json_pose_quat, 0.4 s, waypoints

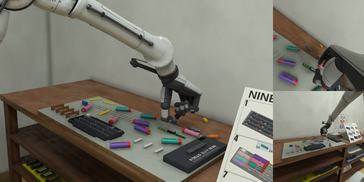R 708 -207 63, 0 0 -100, 100 -8 0, 9, tips 24 45 154, 25 89 157, 9 61 105, -14 57 94, -30 55 85. Base. Camera -110 -701 437, 74 61 -28, 64 -76 5
{"arm": {"position": [0.708, -0.207, 0.063], "rotation": [0.001, 0.736, 0.677, -0.001], "gripper": 0.009, "thumb": [0.024, 0.045, 0.154], "index": [0.025, 0.089, 0.157], "middle": [0.009, 0.061, 0.105], "ring": [-0.014, 0.057, 0.094], "little": [-0.030, 0.055, 0.085]}, "base": [0.000, 0.000, 0.000]}

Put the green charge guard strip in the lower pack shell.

{"arm": {"position": [0.707, -0.207, 0.019], "rotation": [-0.003, 0.733, 0.681, 0.001], "thumb": [0.024, 0.046, 0.154], "index": [0.024, 0.088, 0.157], "middle": [0.008, 0.062, 0.106]}}
